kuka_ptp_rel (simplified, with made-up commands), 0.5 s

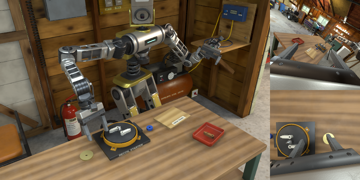R joints 61 104 -71 85 -75 63 -19, 341 -628 102, 35 -1 -94, -3 -100 0, 76. L joints 21 32 -2 118 -78 65 -22, 431 108 236, 28 -96 -7, -90 -29 32, 110. Torso joints 408. Base. Camera 1015 -1079 745, -61 62 -49, 73 69 -4

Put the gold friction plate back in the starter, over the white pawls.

R: PTP_REL {A1 -2.92, A2 3.49, A3 -2.65, A4 1.69, A5 -4.51, A6 -11.21, A7 19.96}
